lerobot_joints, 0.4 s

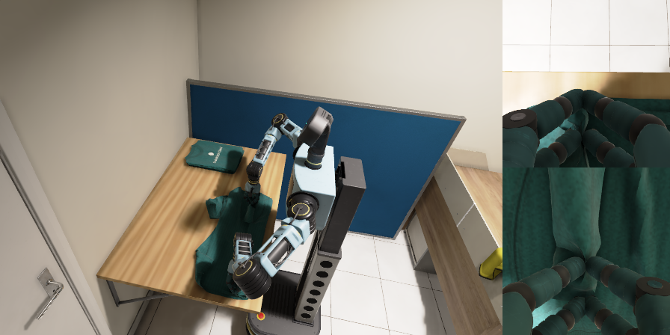R joints 81 64 -121 130 59 -64 75, 305 -219 58, 0 0 -100, 100 0 0, 0, tips 18 -8 132, 19 7 133, -19 3 132, -19 -6 132. L joints 75 64 -123 131 -134 87 80, 277 313 53, 0 42 -91, 100 -1 0, 0, tips 18 2 131, 19 -7 133, -19 -11 131, -19 4 131. Torso joints 753. Base. Camera 179 992 1259, 9 -78 -62, -98 -18 8
{"right_j1.pos": 81.0, "right_j2.pos": 63.8, "right_j3.pos": -121.1, "right_j4.pos": 130.2, "right_j5.pos": 59.1, "right_j6.pos": -64.0, "right_j7.pos": 74.9, "right_grip.pos": 0, "right_thumb_x.pos": 18.3, "right_thumb_y.pos": -8.1, "right_thumb_z.pos": 132.3, "right_index_x.pos": 18.6, "right_index_y.pos": 7.1, "right_index_z.pos": 132.6, "right_middle_x.pos": -18.6, "right_middle_y.pos": 3.2, "right_middle_z.pos": 132.3, "right_ring_x.pos": -18.6, "right_ring_y.pos": -5.8, "right_ring_z.pos": 131.8, "left_j1.pos": 75.4, "left_j2.pos": 64.3, "left_j3.pos": -122.8, "left_j4.pos": 131.2, "left_j5.pos": -133.6, "left_j6.pos": 86.5, "left_j7.pos": 79.9, "left_grip.pos": 0, "left_thumb_x.pos": 18.4, "left_thumb_y.pos": 1.8, "left_thumb_z.pos": 131.2, "left_index_x.pos": 18.6, "left_index_y.pos": -7.0, "left_index_z.pos": 132.7, "left_middle_x.pos": -18.6, "left_middle_y.pos": -11.3, "left_middle_z.pos": 130.9, "left_ring_x.pos": -18.6, "left_ring_y.pos": 4.3, "left_ring_z.pos": 131.3, "t1.pos": 752.7, "forward.pos": 0.0, "left.pos": 0.0, "turn_left.pos": 0.0}

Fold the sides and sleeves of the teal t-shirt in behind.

{"right_j1.pos": 81.5, "right_j2.pos": 63.9, "right_j3.pos": -120.6, "right_j4.pos": 130.2, "right_j5.pos": 60.0, "right_j6.pos": -64.5, "right_j7.pos": 74.4, "right_grip.pos": 0, "right_thumb_x.pos": 18.3, "right_thumb_y.pos": 24.7, "right_thumb_z.pos": 109.4, "right_index_x.pos": 18.6, "right_index_y.pos": -37.5, "right_index_z.pos": 93.8, "right_middle_x.pos": -18.6, "right_middle_y.pos": -39.6, "right_middle_z.pos": 92.3, "right_ring_x.pos": -18.6, "right_ring_y.pos": 35.8, "right_ring_z.pos": 94.9, "left_j1.pos": 75.8, "left_j2.pos": 64.9, "left_j3.pos": -122.7, "left_j4.pos": 131.6, "left_j5.pos": -133.4, "left_j6.pos": 86.8, "left_j7.pos": 79.4, "left_grip.pos": 0, "left_thumb_x.pos": 18.1, "left_thumb_y.pos": -28.2, "left_thumb_z.pos": 108.8, "left_index_x.pos": 18.6, "left_index_y.pos": 36.8, "left_index_z.pos": 93.7, "left_middle_x.pos": -18.6, "left_middle_y.pos": 30.4, "left_middle_z.pos": 98.1, "left_ring_x.pos": -18.6, "left_ring_y.pos": -35.6, "left_ring_z.pos": 95.3, "t1.pos": 752.7, "forward.pos": 0.0, "left.pos": -0.1, "turn_left.pos": 0.0}
